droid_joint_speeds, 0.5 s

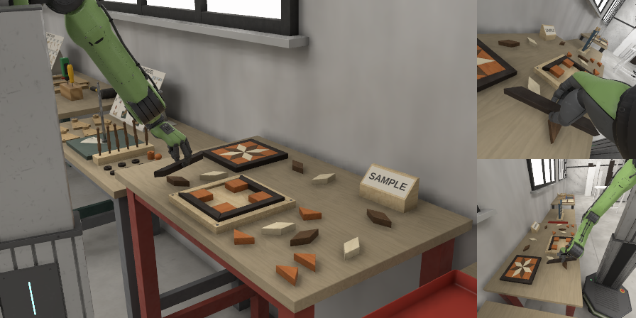R joints -3 30 82 -108 146, 282 -475 73, 7 -17 -98, -86 -51 3, 19, tips 15 30 124, 23 64 125, 6 64 125, -10 42 56. Torso joints 928. Base. Camera -1362 -114 683, 89 -30 -34, -33 -94 -4

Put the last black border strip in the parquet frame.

[0.01, 0.00, -0.01, -0.01, 0.00, 0.96, 0.000, 0.000, 0.000, 0.000, 0.000, 0.000, 0.000, 0.000, 0.000, 0.000, 0.000, 0.000, 0.000, 0.003, 0.000, -0.336]
